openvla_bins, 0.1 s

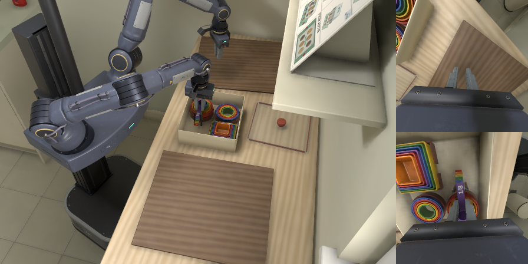R 7 -105 1491, 1 65 76, -97 -17 15, 15. L 91 -348 1611, 0 65 76, -34 -72 61, 18. Base. Camera 1143, 0 -65 -76

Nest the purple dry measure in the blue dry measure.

128 128 128 128 128 128 70 128 128 128 128 129 127 126 128 128 128
